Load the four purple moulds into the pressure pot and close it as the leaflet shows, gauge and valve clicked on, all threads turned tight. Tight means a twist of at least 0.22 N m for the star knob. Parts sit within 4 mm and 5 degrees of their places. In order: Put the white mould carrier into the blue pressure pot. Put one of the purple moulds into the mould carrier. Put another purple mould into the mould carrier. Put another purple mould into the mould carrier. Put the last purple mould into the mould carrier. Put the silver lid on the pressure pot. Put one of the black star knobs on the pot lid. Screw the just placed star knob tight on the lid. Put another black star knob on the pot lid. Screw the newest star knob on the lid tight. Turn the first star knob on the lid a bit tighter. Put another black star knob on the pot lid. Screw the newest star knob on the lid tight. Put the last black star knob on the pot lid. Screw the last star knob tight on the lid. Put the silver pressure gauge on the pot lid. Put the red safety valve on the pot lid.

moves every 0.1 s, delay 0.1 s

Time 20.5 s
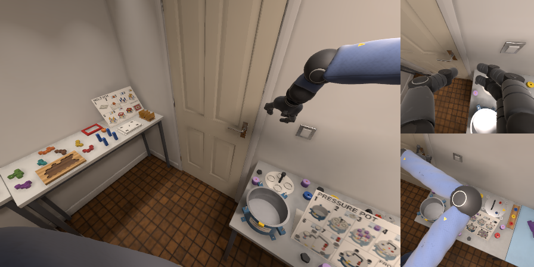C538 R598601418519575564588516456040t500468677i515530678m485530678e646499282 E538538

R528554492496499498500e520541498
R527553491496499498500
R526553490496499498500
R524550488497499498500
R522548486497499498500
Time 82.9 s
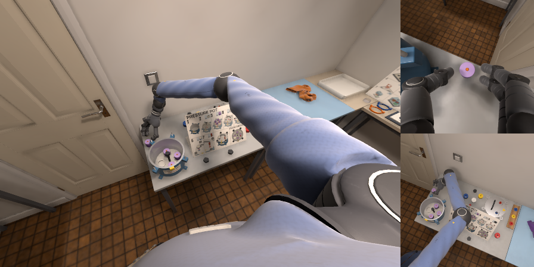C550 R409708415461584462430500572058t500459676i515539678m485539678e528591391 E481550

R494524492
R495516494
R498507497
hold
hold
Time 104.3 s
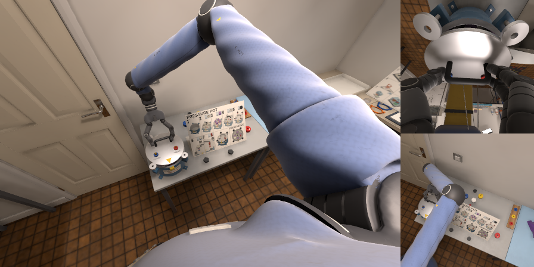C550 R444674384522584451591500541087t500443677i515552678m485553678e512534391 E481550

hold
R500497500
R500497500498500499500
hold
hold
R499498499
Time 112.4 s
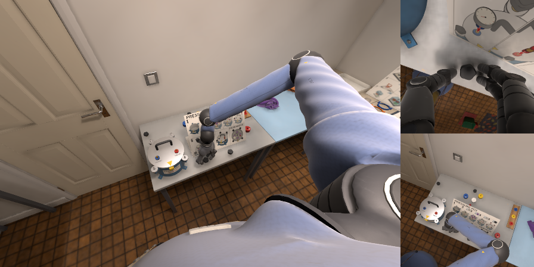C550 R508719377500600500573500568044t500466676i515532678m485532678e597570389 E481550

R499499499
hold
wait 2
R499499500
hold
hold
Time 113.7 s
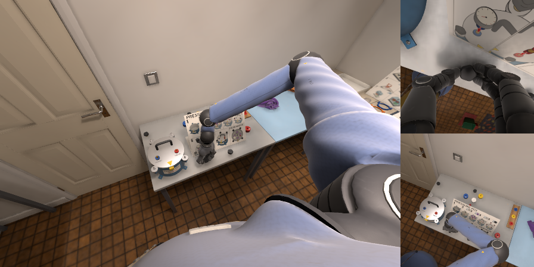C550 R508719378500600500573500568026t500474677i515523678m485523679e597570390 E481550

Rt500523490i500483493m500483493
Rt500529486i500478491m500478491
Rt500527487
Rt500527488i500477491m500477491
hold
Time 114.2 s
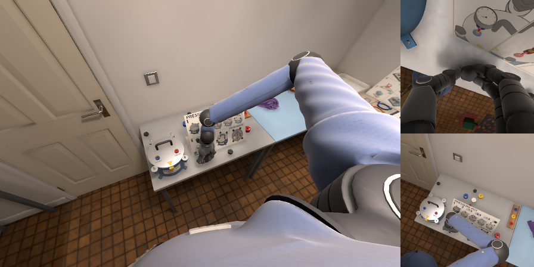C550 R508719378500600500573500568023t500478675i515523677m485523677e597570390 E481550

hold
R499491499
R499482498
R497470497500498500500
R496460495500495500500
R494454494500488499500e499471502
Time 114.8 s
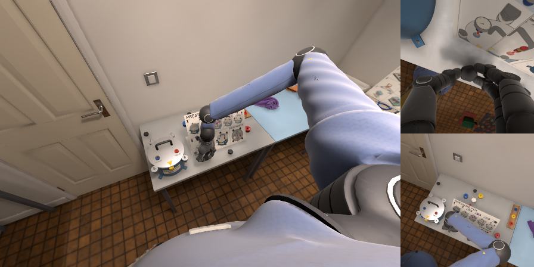C550 R507708377499600500571500570023t500478675i515523677m485523677e599564389 E481550

R492453492500480499500e496467503
R490454492500477499500e495468504
R488456491500476499500e494469502
R482455490500474499500e487469504
R475455488499472499500e481471505
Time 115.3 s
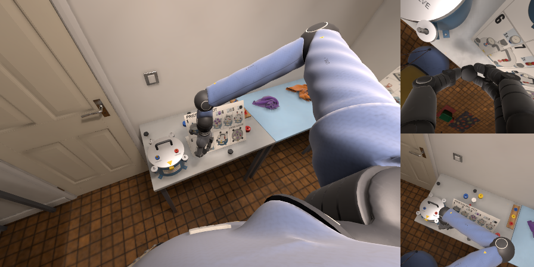C550 R503686374500600501542499591023t500478675i515523677m485523677e597549391 E481550

R466460485499472499500e468473507
R461472482500473499500e461479509
R460485485500480500500
R465500488499487500500
R477512491
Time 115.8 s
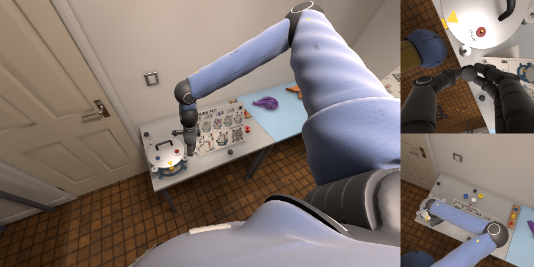C550 R485673367500600500499500600023t500478675i515523677m485523677e579538395 E481550

R488511496500498500500
R496507498
hold
hold
hold
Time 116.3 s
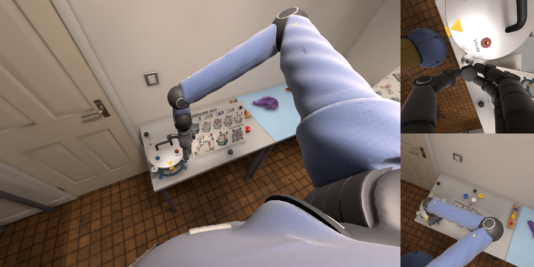C550 R481677366500600500496500600023t500478675i515523677m485523677e571541396 E481550

R494500497
R490502497
R489504497
R492504497
R495502497
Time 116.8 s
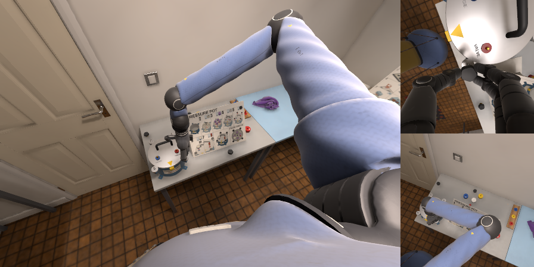C550 R477679365500600500496500600023t500478675i515523677m485523677e567543397 E481550

R498500498
hold
hold
R499500499
R499502499
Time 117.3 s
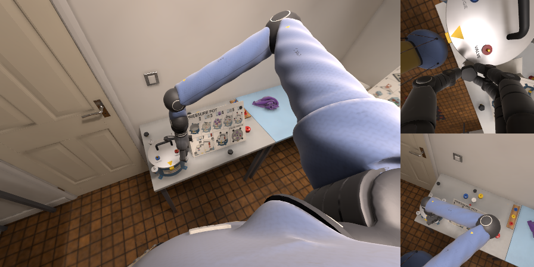C550 R477680365500600500496500600023t500478675i515523677m485523677e567544397 E481550

R500504498
R500505498
R499505499
R499505499
R499504499
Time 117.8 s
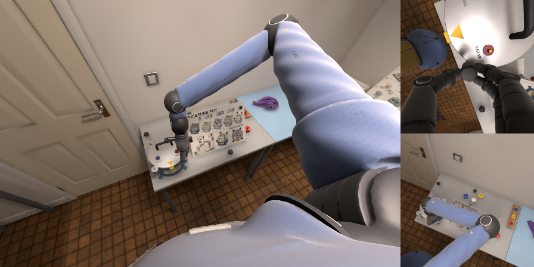C550 R477683365500600500496500600023t500478675i515522677m485523677e566546397 E481550

R499504499
R499504499
R499504499
R499504499t500526489i500476491m500476491
R499504499
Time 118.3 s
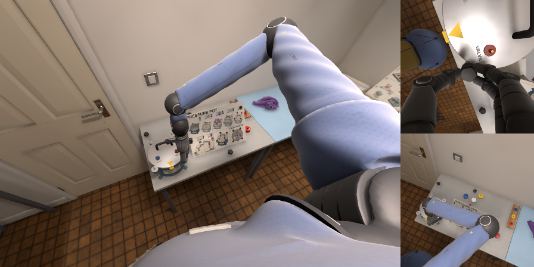C550 R477685365500600500496500600023t500477675i515522677m485522677e566548398 E481550

R499499499
hold
hold
hold
hold
hold
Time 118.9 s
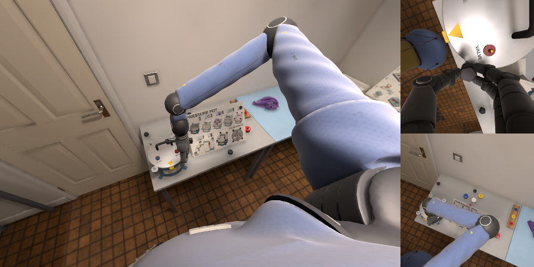C550 R477685365500600500496500600023t500477676i515521677m485522677e566548398 E481550

hold
R499499499500504500500t500525489i500480492m500479492
R499499499500520500500t500524490i500481493m500480493
R499500499500538500500t500523491i500482493m500482493
R498500499500547500500t500522491
R498500499500549500500e505511500
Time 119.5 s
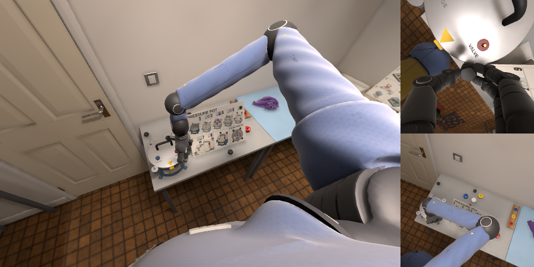C550 R477685365500600500532500595023t500476676i515521677m485522677e567550398 E481550

R498500499500549500500i500483494m500482494
R499500499500549500500
R499500500500549500500t500521492e506510499
R499500500500550500500m500483494
R499500500500550500500
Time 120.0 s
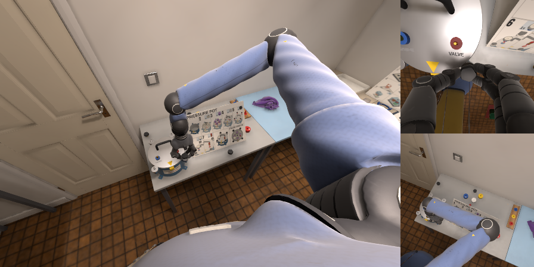C550 R476686366500600500597500526023t500476676i515522677m485522677e569556397 E481550

R499500500500549500500
R499500500500549500500e507510499
R500500499500549500500t500520492i500484494m500483494
R500500499500549500500
R500500499500549500500e508508499
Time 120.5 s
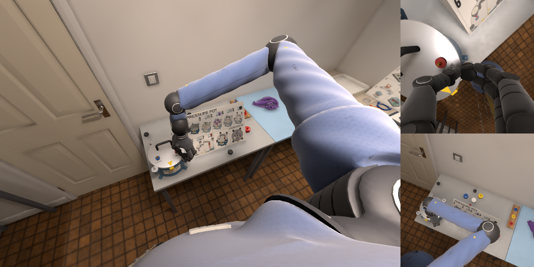C550 R476685366500600500581500441023t500476676i515522677m485522677e572561397 E481550

R500500499500549500500
R500500499500549500500
R500500499500550500500
R500500499500550500500e504509498
R500500499500549500500
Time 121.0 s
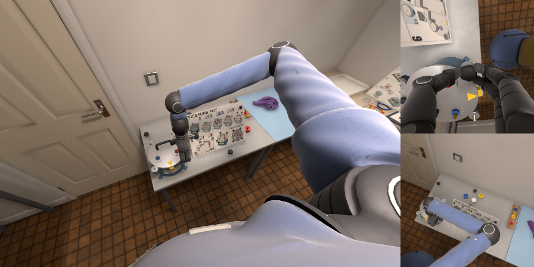C550 R477685366500600500504500400023t500476676i515522677m485522677e574565396 E481550

R499500499500549500500
R500500498500549500500e505509498
R500500498500549500500
R499500499500549500500
R499500499500549500500e505506499
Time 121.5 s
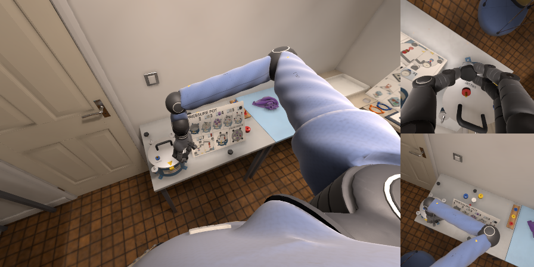C550 R477685366500600500425500434023t500476676i515522677m485522677e576570395 E481550

R499500498500548500500e498492501
R499500498500548500500e499488502
R499500499500548500500
R499500498500549500500
R499500499500549500500e505510498
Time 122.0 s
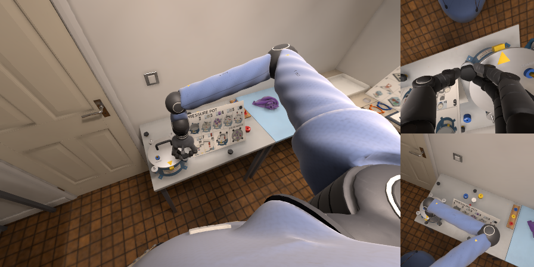C550 R477685366500600500401500516023t500476676i515521677m485522677e575568396 E481550

R499500499500549500500
R499500499500549500500e504508498
R498500499500548500500
R499500499500535500500
R499500499500516500500
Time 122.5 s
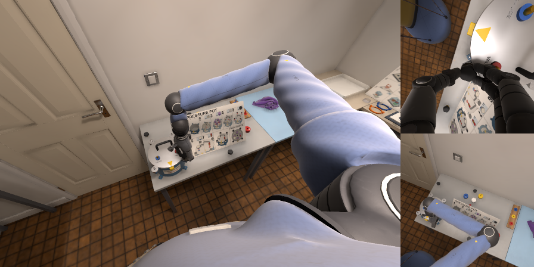C550 R477685365500600500444500583023t500476676i515521677m485522677e576572395 E481550

hold
hold
R499499499500500500500
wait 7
Rt500518493i500487495m500486495e501497500
Rt500508497i500494498m500494498e500492501
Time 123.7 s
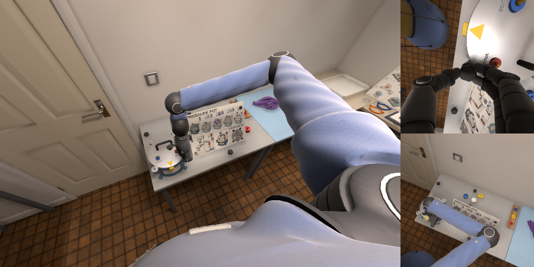C550 R477685365500600500447500585023t500476676i515521677m485522677e576572395 E481550

R499500499t500499500i500501500m500501500e500488502
R499500499500498500500t500498500i500502500m500502500e500487502
R500500499500495500500t500498500i500503500m500503500e500486502
R500499499500490500500t500497500i500504500m500504500e498483502
R500499499500478500500t500493500i500508500m500508500e497481502
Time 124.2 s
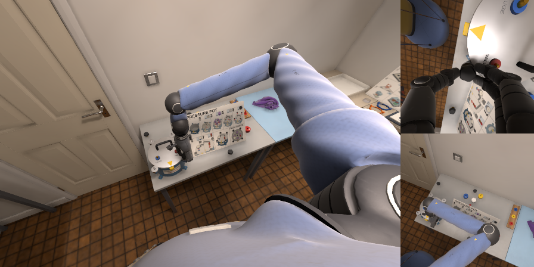C550 R477685365500600500441500581030t500472676i515525677m485525677e573564396 E481550

R499498499501465500500
R500499499501457500500i500505501e500489501
R500498499500453500500i500503501
R500498499500452500500
R499499499500451500500e499493500
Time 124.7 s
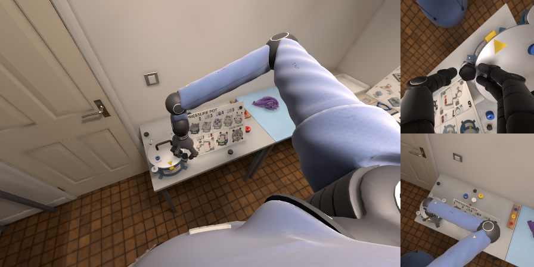C550 R477685366500600500401500517043t500466676i515532678m485532678e572558397 E481550

R499499500500451500500
R499498500500451499500m500501501e497490501
R499499499501451500500
R499499499501452500500e497490501
R500499499500454500500
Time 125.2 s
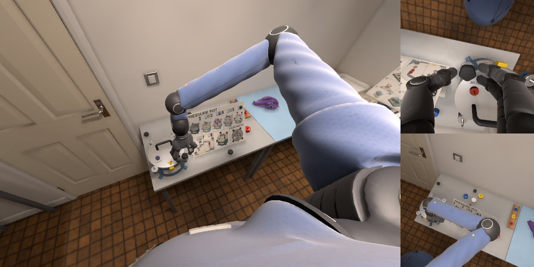C550 R477685366500600500420500440044t500466676i515532678m485533678e570553397 E481550

R499498499500455500500e503500500
R499499499500454500500
R499499499501452500500
R498498499501451500500e495492501
R498499498501451499500
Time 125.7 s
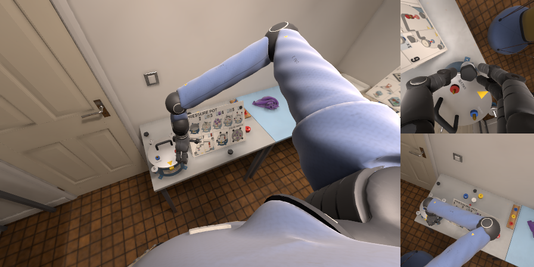C550 R477685366500600500493500400044t500466676i515532678m485533678e568551397 E481550

R498499499500451500500e495489500
R499500498500451500500
R500498499500451500500
R499497499501452500500e496489500
R499499498501452500500
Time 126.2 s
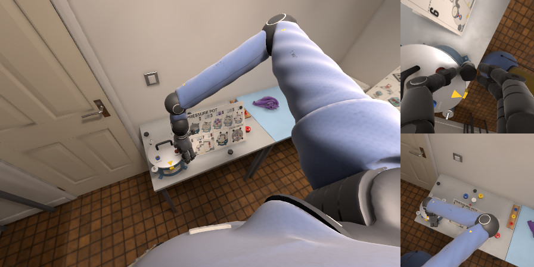C550 R477685366500600500574500432044t500466676i515532678m485533678e565546397 E481550

R499499497500451500500
R499499497500451500500e494491499
R499498498500451500500
R499498498500451500500e494489499
R500499498500451500500t500505501i500494500m500493500
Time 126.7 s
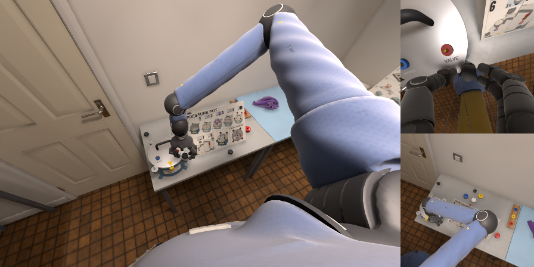C550 R476685366500600500597500524044t500466676i515532678m485533678e560538397 E481550

R500498498500451500500t500511501i500489500m500488500e495489499
R500499498500454500500t500504501i500497500m500497500
R499499498501470500500t500508498i500493498m500493498
R499499499t500515494i500487496m500487496e508507501
R500498499500500500500t500526489i500478493m500478492e512514501
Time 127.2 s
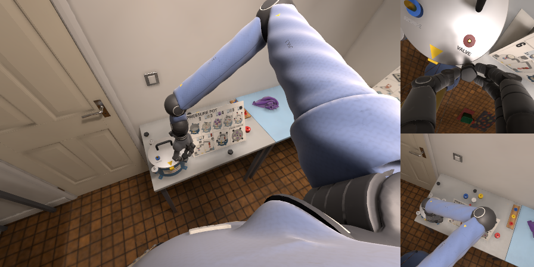C550 R477686365500600501564499577025t500476676i515523677m485524678e558535397 E481550

R500498499500505500500t500528488i500477492m500475491e513515501
R499499499500521500500t500527488i500480493m500478492
R499498499500538500500t500522491i500484495m500482494
R499498499500547500500t500517493i500487496m500486495
R499498499500549500500t500519493m500484495e508513500
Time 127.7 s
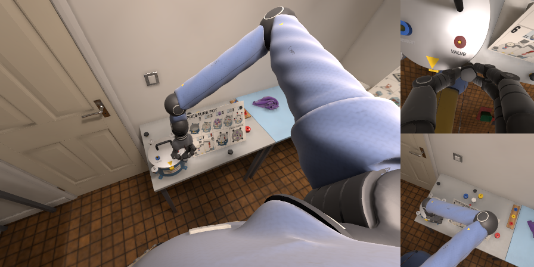C550 R477685366500600500592500539023t500476676i515522677m485522678e563543397 E481550

R499499499500550500500t500521492i500484495m500483494
R499498499500550500500e509512500
R500498499500549500500t500520492i500485495e508511500
R500499499500549500500t500519493m500484495
R500499499500549501500t500518493i500487495m500485495e510511499
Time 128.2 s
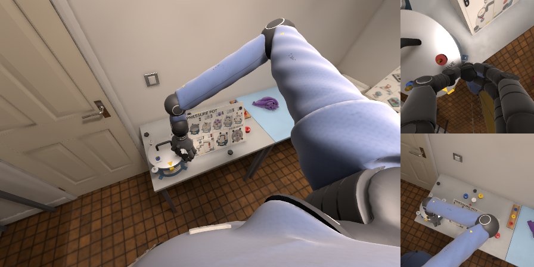C550 R477688366501600500588499452023t500476676i515522678m485522678e566551397 E481550

R500498499500550501500t500517493
R499498499500550500500m500486495
R499499499500548500500e506509500
R499499499500547500500i500487496
R499498498500546500500e503501500
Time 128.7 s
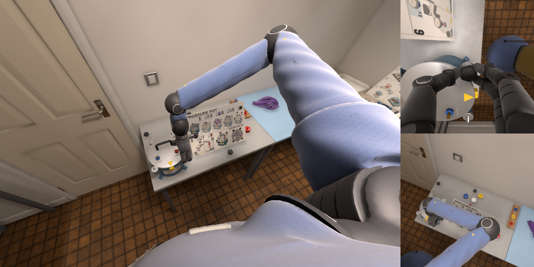C550 R477686366500600500526500403023t500476676i515522677m485523678e568553397 E481550

R499498499500547500500e503500500
R499499499500548500500
R499498499500549500500e508510499
R499498499500549500500
R499499498500549500500e506509499
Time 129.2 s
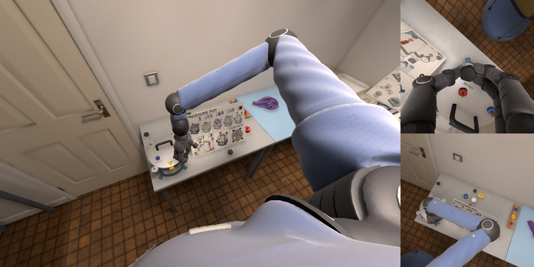C550 R477686366500600500442500418024t500476676i515522678m485522678e570556397 E481550

R499499498500550500500
R499498499500550500500
R499498499500549500500e508508499
R499499499501549500500
R499498499501549500500
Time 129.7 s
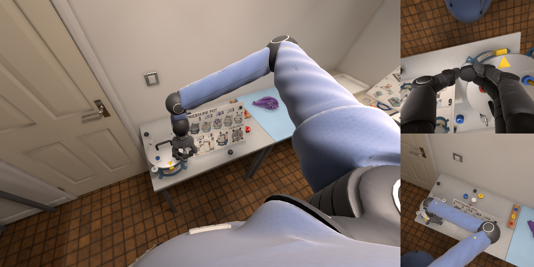C550 R477685366500600500400500504023t500476676i515521678m485522678e572561397 E481550

R498498499500550500500e505510498
R499499499500550500500
R499499499500549500500e506506499
R499498499500545500500
R499498499500527500500
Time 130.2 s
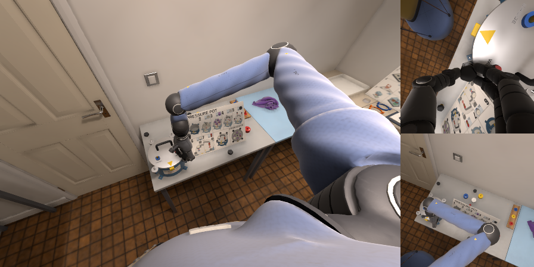C550 R477686365500600500434500575023t500476676i515521678m485522678e574565396 E481550

R499499500501510500500
Rt500516494i500489496m500488496
Rt500518493i500488495m500486495
R499499499500500500500t500519493i500487495m500485495
hold
hold
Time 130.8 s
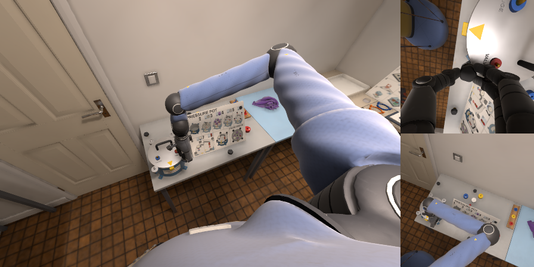C550 R477686365500600500447500585023t500476676i515521677m485522678e574566396 E481550

hold
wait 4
Rt500517494i500488496m500487496e501497500
Rt500508497i500495498m500494498e500491501
R499498499500499500500t500499500i500501500m500501500e498488501
R500498499500498500500t500498500i500502500m500502500e499487501
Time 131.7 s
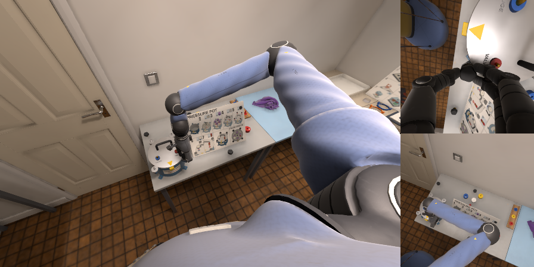C550 R477686365500600500447500585024t500475676i515522677m485522678e573564396 E481550

R500499499500495500500t500498500i500503500m500503500e500493500
R500499499500490500500t500497500i500504500m500504500e502496500
R500498499500475500500t500492500i500509500m500509500
R500498499500460500500m500507500
R499498499500453500500t500496500e498492500
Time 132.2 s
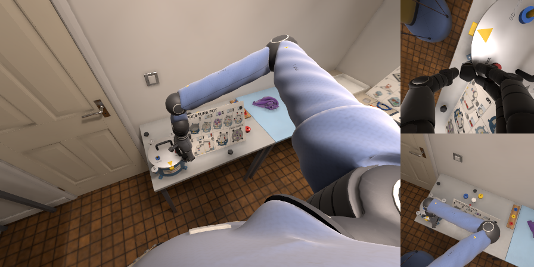C550 R477685366500600500426500567038t500468676i515529677m485529678e572560397 E481550

R499500499501452500500
R499499499501451500500e498489501
R500499499500451500500
R500498500500452500500
R500498500501453500500e497491501
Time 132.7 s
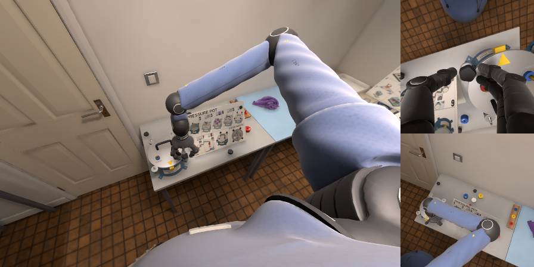C550 R477685366500600500403500476044t500466676i515532677m485532678e570554397 E481550

R499499499501454499500e498497501
R498498499500454499500
R499499499500453500500
R499498500501452500500
R499499499500451500500e496492500
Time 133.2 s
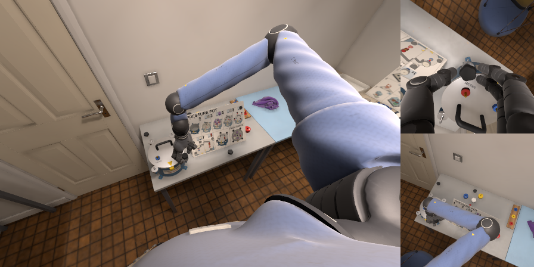C550 R477686366500600500447500415044t500466676i515532677m485532678e569552397 E481550

R498499498500451500500
R499499498500451500500e496491500
R498498499501451500500
R498499499501451500500e494490500
R499499498500451500500
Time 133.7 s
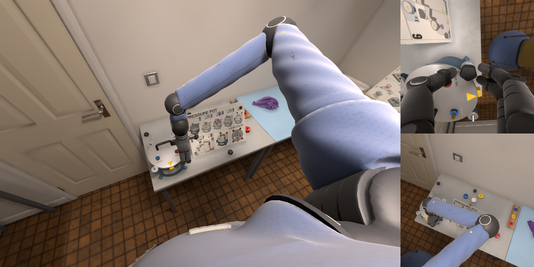C550 R477686366500600500534500406044t500466676i515532677m485532678e566547398 E481550

R499498498500452500500e497488500
R500499498500452500500
R499499498501451500500
R499499498501451500500e494491499
R499498498500451500500
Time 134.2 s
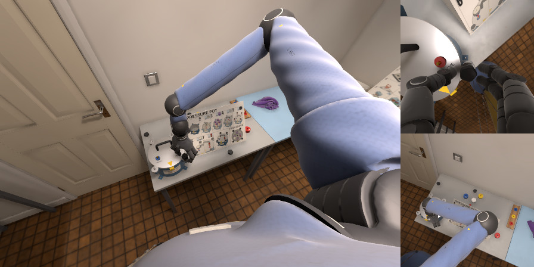C550 R476686366500600501597500476044t500466676i515532677m485532678e561540397 E481550

R499498498500451500500e495488499
R499498498500451500500
R500499498500451500500t500508500i500493500m500492500
R500499498500452500500t500511500i500489500m500489500e496490499
R500498498500458500500t500507500i500493501m500494500
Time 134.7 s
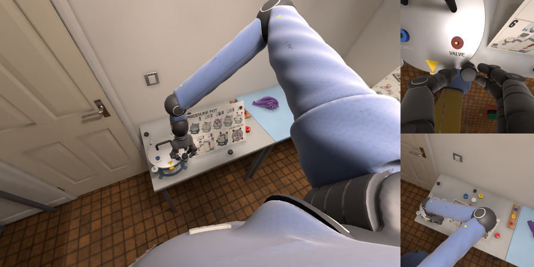C550 R477686366500600500584500554037t500470676i515529678m485529678e558535397 E481550

R500499498501476500500t500508498i500494499m500493498e501500500
Rt500517493i500488496m500486495e509510501
R499499499500501500500t500527488i500479492m500479492e511515501
R499498500500509500500i500480492m500479492e511515501
R499498500500526500500t500527488i500479492m500478492
